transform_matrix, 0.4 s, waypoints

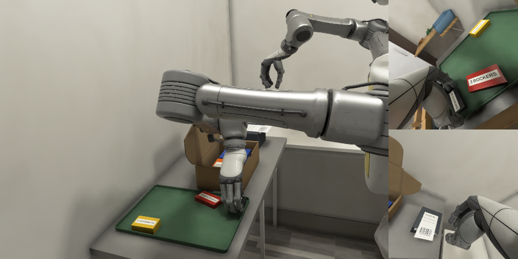R 530 -399 256, -1 -1 -100, 97 -25 -1, 24, tips 15 31 134, 25 71 135, 6 71 136, -11 71 131. L 495 93 26, -16 -10 -98, 14 -99 8, 69, tips 12 -8 134, 25 -93 136, 7 -94 135, -11 -94 131. Base. Camera 153 867 565, 48 -81 -34, -87 -48 -9
right matrix: 0.250 0.968 -0.012 0.530 0.968 -0.250 -0.009 -0.399 -0.012 -0.009 -1.000 0.256; gripper: 0.024; thumb: 0.015 0.031 0.134; index: 0.025 0.071 0.135; middle: 0.006 0.071 0.136; ring: -0.011 0.071 0.131
left matrix: 0.977 0.138 -0.165 0.495 0.123 -0.988 -0.098 0.093 -0.176 0.076 -0.981 0.026; gripper: 0.069; thumb: 0.012 -0.008 0.134; index: 0.025 -0.093 0.136; middle: 0.007 -0.094 0.135; ring: -0.011 -0.094 0.131
base: 0.000 0.000 0.000

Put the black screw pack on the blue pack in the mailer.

right matrix: 0.245 0.969 -0.011 0.530 0.969 -0.246 -0.012 -0.396 -0.015 -0.008 -1.000 0.257; thumb: 0.015 0.030 0.134; middle: 0.006 0.071 0.135; ring: -0.011 0.072 0.131
left matrix: 0.976 0.138 -0.170 0.494 0.127 -0.989 -0.076 0.103 -0.178 0.053 -0.983 0.025; gripper: 0.055; thumb: 0.013 -0.017 0.134; index: 0.025 -0.085 0.136; middle: 0.007 -0.085 0.135; ring: -0.011 -0.085 0.131
